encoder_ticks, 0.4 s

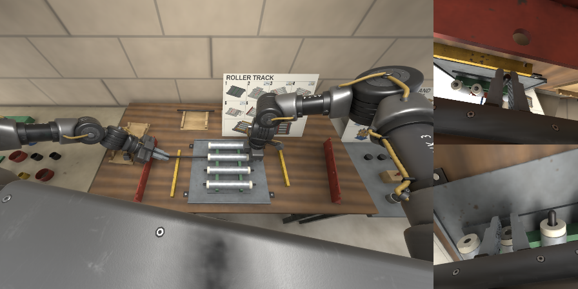R joints 88 9 -116 98 -65 -6 79, 464 -79 49, 0 0 -100, -99 -17 0, 16. L joints 64 71 -104 111 -25 13 43, 398 297 53, 13 -70 -70, 98 17 0, 9. Torso joints 820. Base. Head 10 57. Camera 119 13 663, 53 10 -84, 18 -98 0
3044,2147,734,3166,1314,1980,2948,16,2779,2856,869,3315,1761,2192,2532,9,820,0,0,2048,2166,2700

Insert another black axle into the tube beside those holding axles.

3044,2148,733,3165,1315,1980,2946,16,2770,2808,885,3340,1767,2132,2573,0,820,0,0,2048,2166,2699
